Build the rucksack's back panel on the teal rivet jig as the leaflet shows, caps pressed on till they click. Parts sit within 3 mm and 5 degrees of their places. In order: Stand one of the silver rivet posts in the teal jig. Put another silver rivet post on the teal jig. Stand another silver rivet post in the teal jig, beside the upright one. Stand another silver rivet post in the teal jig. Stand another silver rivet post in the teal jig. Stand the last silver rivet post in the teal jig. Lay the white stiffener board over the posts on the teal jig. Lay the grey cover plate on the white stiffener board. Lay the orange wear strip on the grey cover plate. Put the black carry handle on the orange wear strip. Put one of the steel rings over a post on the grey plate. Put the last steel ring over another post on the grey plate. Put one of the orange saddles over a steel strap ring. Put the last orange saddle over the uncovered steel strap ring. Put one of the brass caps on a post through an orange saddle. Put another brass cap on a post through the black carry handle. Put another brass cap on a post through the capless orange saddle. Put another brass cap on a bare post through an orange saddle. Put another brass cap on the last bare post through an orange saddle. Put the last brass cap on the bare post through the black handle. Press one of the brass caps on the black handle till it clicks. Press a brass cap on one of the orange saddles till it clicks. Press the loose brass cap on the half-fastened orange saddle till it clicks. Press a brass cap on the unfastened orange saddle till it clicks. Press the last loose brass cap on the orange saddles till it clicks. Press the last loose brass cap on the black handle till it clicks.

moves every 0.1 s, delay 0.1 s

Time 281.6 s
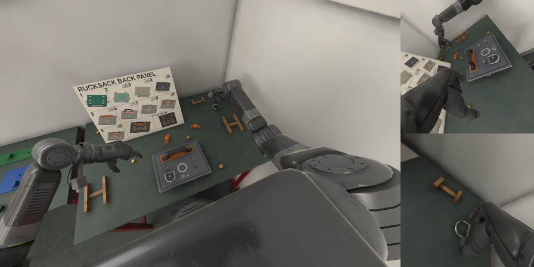C555 R525647405500600499467501594033t515514609i515580610m506543574r490540566l478539560e562603311 L428623297500600500421500438055t515501625i515406626m506456574r490460566l479461559e386603217 E477555

R501509499
R500505499
R500502499
hold
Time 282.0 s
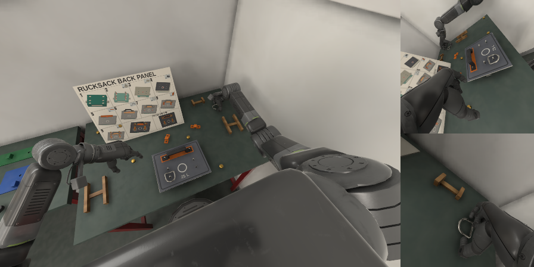C555 R526650405500600499467501594033t515514609i515579609m506543574r490540566l478539560e562603310 L428623297500600500421500438055t515501625i515406626m506456574r490460566l479461559e386602217 E477555

hold
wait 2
Rt501505498i501495499
hold
Rt501505498
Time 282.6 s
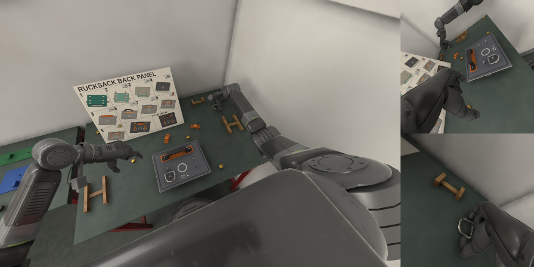C555 R526650405500600499467501594028t516517607i516576608m506543574r490540566l478539560e562603310 L428623297500600500421500438055t515501625i515406626m506456574r490460566l479461559e386602217 E477555

hold
Rt500502499i500497499m500500499r500500499l500501499
Rt500503500i500495499m500500497r500500497l501500497
Rl501501497
Rm500500497r500500497
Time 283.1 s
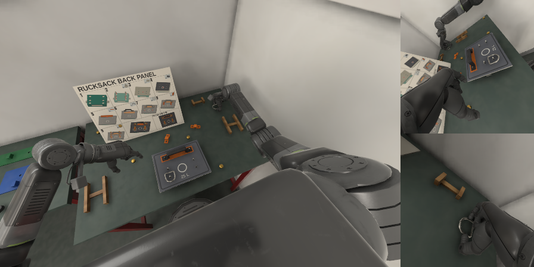C555 R526651405500600499467501594025t516519606i516574607m506543572r490540564l479539558e562603310 L428623297500600500421500438055t515501625i515406626m506456574r490460566l479461559e386603217 E477555

Rt501504499m500500497r500500497l501500498
Rm500500497l500500498
Rm500500497r500500497l500500498
R500498499
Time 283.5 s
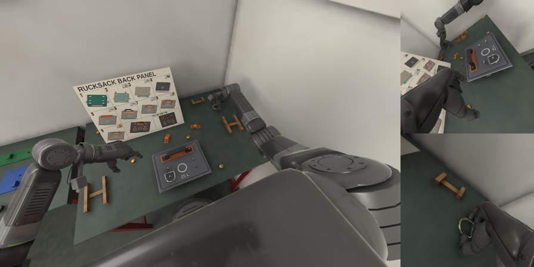C555 R526651405500600499467501594025t517519607i516574608m506544569r490540561l479539555e562603310 L428623297500600500421500438055t515501625i515406626m506456574r490460566l479461559e386603217 E477555

R500495499m500500497r500501498l500501498
R500491498
R498484490500496500500
R494480480500491500500i501496499m500501499r500501499l500501499
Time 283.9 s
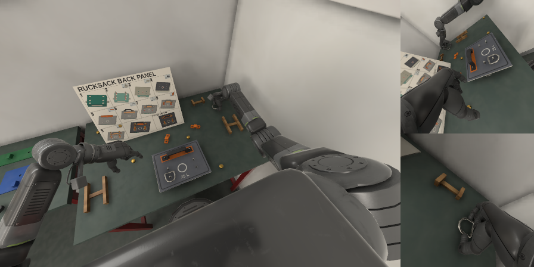C555 R525649405500600499467501594025t517519607i516574608m506544566r490541559l478540553e562603310 L428623297500600500421500438055t515501625i515406626m506456574r490460566l479461559e386602217 E477555

R490479465500485500500
R487481454500480500500
R485483447500476500500
R484485446499475500500
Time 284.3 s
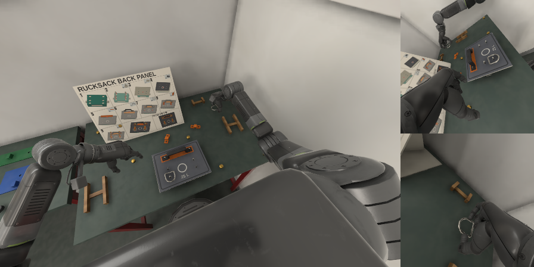C555 R521641390501600500447501585025t517519607i517574608m506544565r490542558l478541552e573607303 L428623297500600500421500438055t515501625i515406626m506456574r490460566l479461559e386602217 E477555

R484487445499475500500
R484488444499475500500
R484489445499476500500
R483489445499476501500
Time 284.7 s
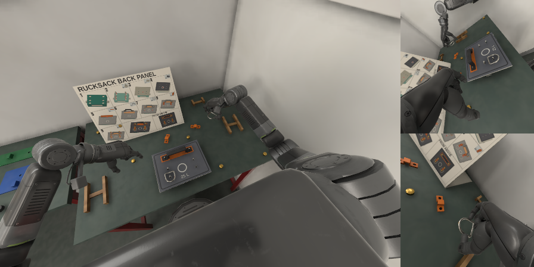C555 R515636369502600500421501562025t517519607i517574608m506544565r490542558l478541552e581608296 L428623297500600500421500438055t515501625i515406626m506456574r490460566l479461559e386603217 E477555

R484490445499475501500
R484490444499475500500
R484491445499475500500
R483492444499475500500
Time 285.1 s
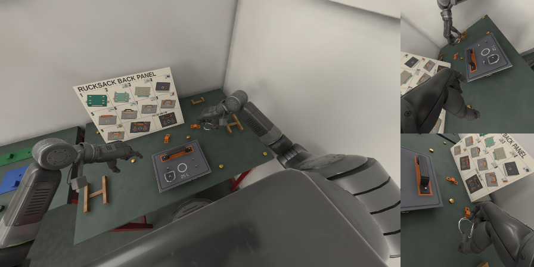C555 R508632347502600500405501532025t517519607i517574608m506544565r490542558l478541552e586607292 L428623298500600500421500438055t515501625i515406626m506456574r490460566l479461559e386603217 E477555

R483493445499475500500e501503495
R484494445499475500500e498504496
R483495445499475500500
R484497446499475500500
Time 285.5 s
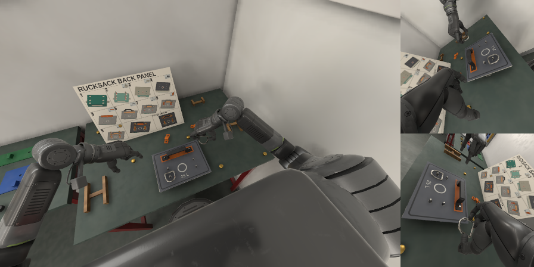C555 R502630325502600500400502498025t517519607i517574608m506544565r490542558l478541552e586608291 L428623298500600500421500438055t515501625i515406626m506456574r490460566l479461559e386603217 E477555

R484501448499476501500
R486506452499478501500
R490511465500485500500
R494513480500491500500
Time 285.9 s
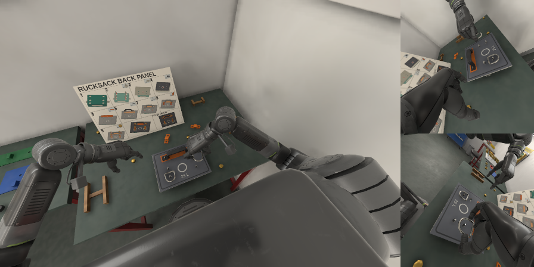C555 R496631305501600500406501466025t517519607i517574608m506544565r490542558l478541552e583611290 L428623298500600500421500438055t515501625i515406626m506456574r490460566l479461559e386603217 E477555

R497510492
hold
hold
hold
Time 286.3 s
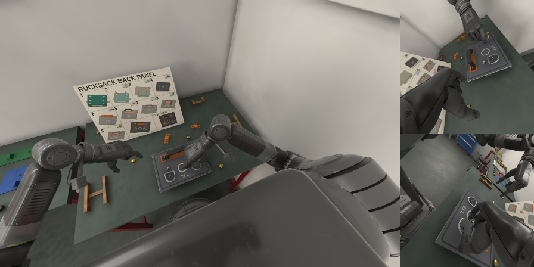C555 R494635301501600501408501462025t517519607i517574608m506544565r490542558l478541552e583611289 L428623298500600500421500438055t515501625i515406626m506456574r490460566l479461559e386603217 E477555

R501499500
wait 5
R500500501
hold
R500500501
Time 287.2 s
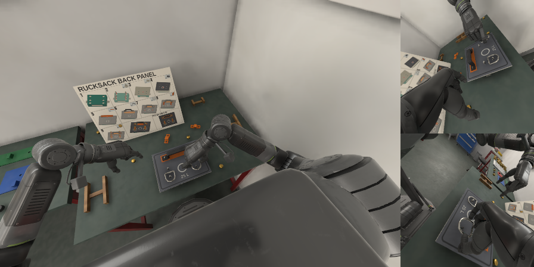C555 R495635301501600500408501462025t517519607i517574608m506544565r490542558l478541552e583611289 L428623298500600500421500438055t515501625i515406626m506456574r490460566l479461559e386603217 E477555

Rt499503499r500501499
hold
hold
R500503500500504499500
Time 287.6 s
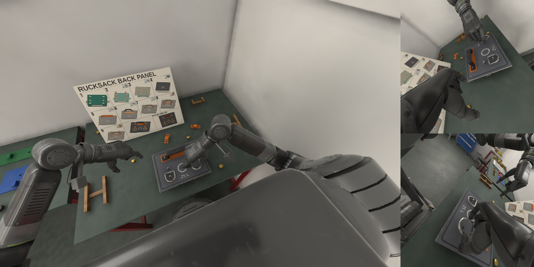C555 R495635302501600500408501462025t516519607i517574608m506544565r490542557l478541552e583611289 L428623298500600500421500438055t515501625i515406626m506456574r490460566l479461559e386603217 E477555

R500507501500508498500
R500510500499507498500
R500510500
R500509500
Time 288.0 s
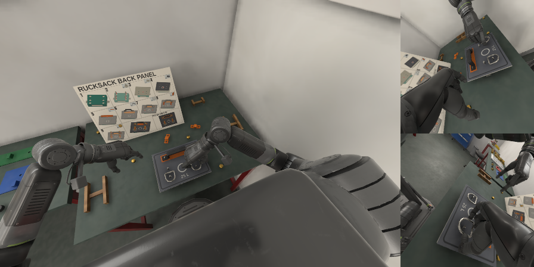C555 R494639302503600499405503469025t516519607i517574608m506544565r490542557l478541552e583612287 L428623298500600500421500438055t515501625i515406626m506456574r490460566l479461559e386603217 E477555

R500508500
R500506500
R500504500
hold
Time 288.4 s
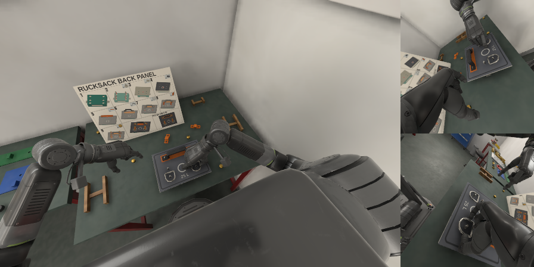C555 R494641302503600499405503469025t516519607i517574608m506544565r490542557l478541552e584613286 L428623298500600500421500438055t515501625i515406626m506456574r490460566l479461559e386603217 E477555

hold
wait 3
Rt500502500i500498500 L496494498
R500499500t500499500i500499500 L490489496
R500498500t499499500i500501500e498502498 L477489491
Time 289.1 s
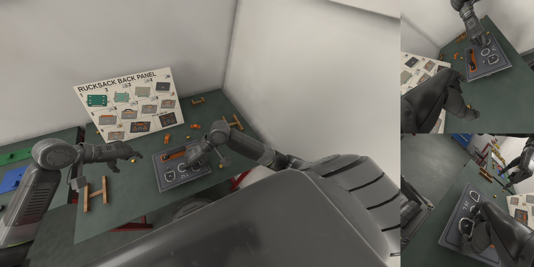C555 R494641302503600499405503469025t516519607i517574608m506544565r490542557l478541552e584613286 L427621297500600500421500438055t515501625i515406626m506456574r490460566l479461559e385601216 E477555

Rt499498500i500502500 L465493487
R500498500t499498501i500503500 L459499484
R500497500t500496502i499505502m500499503r500499502l500500502 L460504484
R500495500m500499506r500499504 L472508489
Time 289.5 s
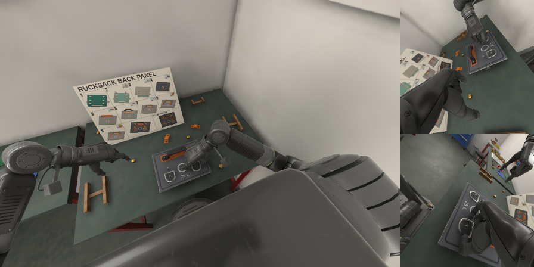C555 R494641302503600500405503469029t515517607i517577608m506544565r490542557l478541552e583613285 L414620292500600500421500438055t515501625i515406626m506456574r490460566l479461559e380595207 E477555

R500491501m500500506l501497503 L483510494
R499481503m500500506l500499503 L494507498
R495472508500502500500r500500502l500500503
R483470519500505500500l500500503
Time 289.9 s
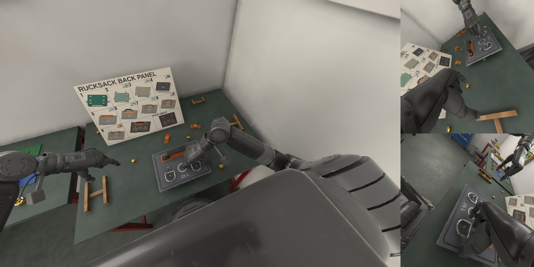C555 R494636302503600500405503469033t516514609i516580610m506544572r490541561l478540556e581612289 L407623290500600500421500438055t515501625i515406626m506456574r490460566l479461559e380595204 E477555

R471475530500508501500m500500501r500500502
R463485538500510501500r500500502
R460496542501511501500l501500501e458501519
R460504543501511501500r500500502l501500501e459500514
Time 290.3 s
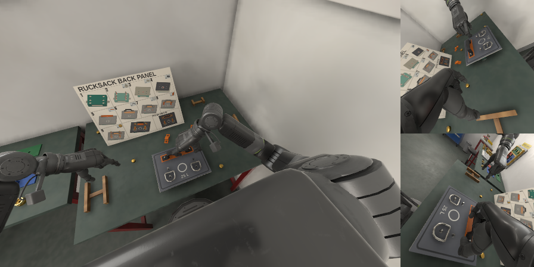C555 R482627315503600499402503481033t516514609i516580610m506543574r490541564l478539558e566612299 L407623289500600500421500438055t515501625i515406626m506456574r490460566l479461559e380595204 E477555

R461509542501511501500e461499512
R462512542501511501500r500499501
R462516542501511502500r500499501
R464520539501511502500
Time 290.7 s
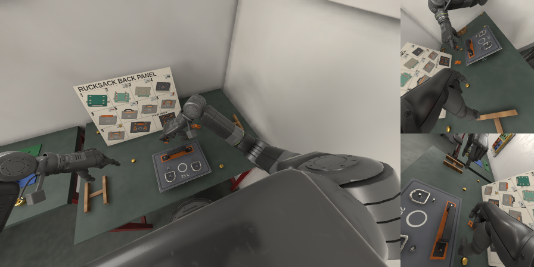C555 R466631332502600499400502496033t516514609i516580610m506543574r490541565l479539559e551611304 L407623289500600500421500438055t515501625i515406626m506456574r490460566l479461559e380594204 E477555

R468524534501509501500
R479525522502506501500e483496504
R490522512502503501500e497496504
R499514504e504498503
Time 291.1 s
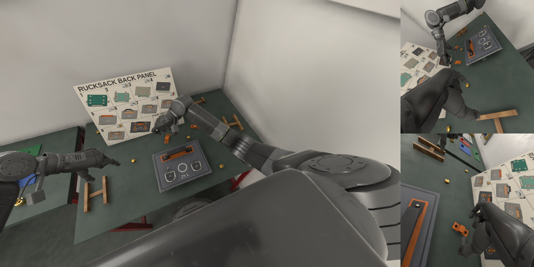C555 R455640343501600500400501506033t516514609i516580610m506543574r490540566l479539559e543609306 L408623289500600500421500438055t515501625i515406626m506456574r490460566l479461559e380594203 E477555

R501505501
hold
R501499500
R501499500500501500500
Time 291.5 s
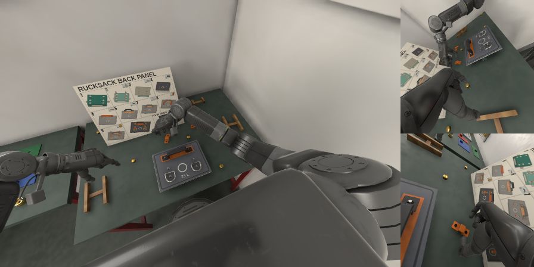C555 R454643344500600501400500507033t516514609i516580610m506543574r490540566l479539559e543608306 L407623289500600500421500438055t515501625i515406626m506456574r490460566l479461559e380595204 E477555

hold
hold
hold
hold
R502499499
